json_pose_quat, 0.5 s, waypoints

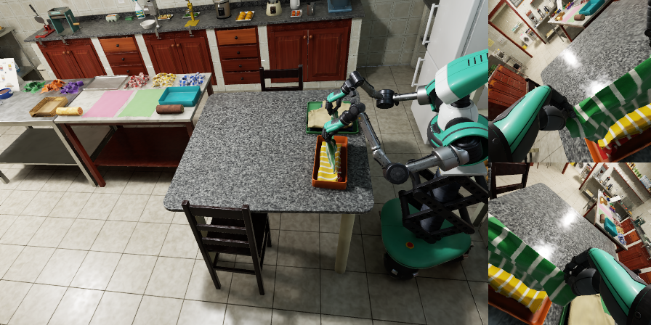R 600 -118 1065, -1 0 -100, 100 3 -1, 0, tips 18 50 120, 24 60 126, 4 52 124, -12 50 122, -27 53 109. L 603 108 1065, 1 -1 -100, -100 4 -1, 0, tips 13 -63 114, 20 -48 122, 3 -54 124, -13 -51 122, -27 -53 109. Base. Camera 607 1392 2109, 26 -69 -68, -96 -23 -13
{"right": {"position": [0.600, -0.118, 1.065], "rotation": [0.004, -0.696, -0.718, 0.003], "gripper": 0.000, "thumb": [0.018, 0.050, 0.120], "index": [0.024, 0.060, 0.126], "middle": [0.004, 0.052, 0.124], "ring": [-0.012, 0.050, 0.122], "little": [-0.027, 0.053, 0.109]}, "left": {"position": [0.603, 0.108, 1.065], "rotation": [0.001, -0.691, 0.723, -0.005], "gripper": 0.000, "thumb": [0.013, -0.063, 0.114], "index": [0.020, -0.048, 0.122], "middle": [0.003, -0.054, 0.124], "ring": [-0.013, -0.051, 0.122], "little": [-0.027, -0.053, 0.109]}, "base": [0.000, 0.000, 0.000]}

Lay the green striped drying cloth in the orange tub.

{"right": {"position": [0.568, -0.118, 1.043], "rotation": [0.005, -0.696, -0.718, 0.005], "thumb": [0.020, 0.074, 0.105], "index": [0.019, 0.035, 0.115], "middle": [0.005, 0.046, 0.120], "ring": [-0.013, 0.050, 0.122]}, "left": {"position": [0.570, 0.109, 1.043], "rotation": [-0.001, -0.691, 0.723, -0.003], "thumb": [0.019, -0.072, 0.108], "index": [0.020, -0.036, 0.116], "middle": [0.005, -0.047, 0.120]}}
